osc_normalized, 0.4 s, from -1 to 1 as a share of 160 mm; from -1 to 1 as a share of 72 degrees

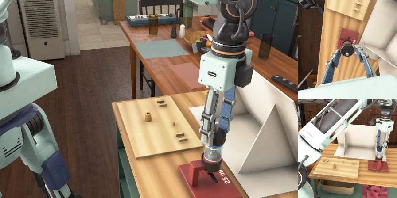R 624 123 169, 0 0 -100, 22 97 0, 56. Base. Camera 770 -431 566, -43 75 -50, 87 50 1

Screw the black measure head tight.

[-0.001, -0.001, -0.005, -0.001, 0.001, 0.007, 0.36, 0.000, 0.000, 0.000]
